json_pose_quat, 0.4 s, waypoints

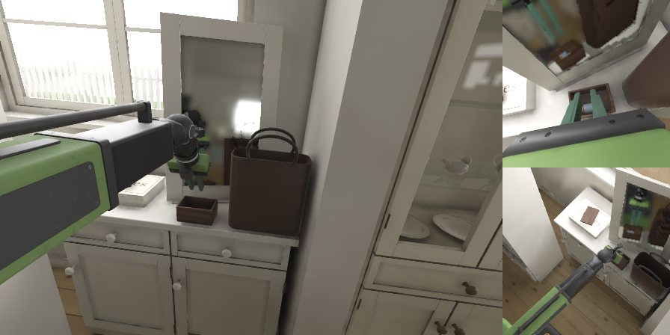R 857 -54 121, 53 1 -85, 1 -100 -1, 21. Camera 179 -276 471, 93 7 -36, 10 -99 8
{"arm": {"position": [0.857, -0.054, 0.121], "rotation": [0.004, -0.961, -0.004, -0.277], "gripper": 0.021}}

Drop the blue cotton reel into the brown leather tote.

{"arm": {"position": [0.844, -0.047, 0.086], "rotation": [0.001, -0.995, -0.016, -0.097], "gripper": 0.050}}
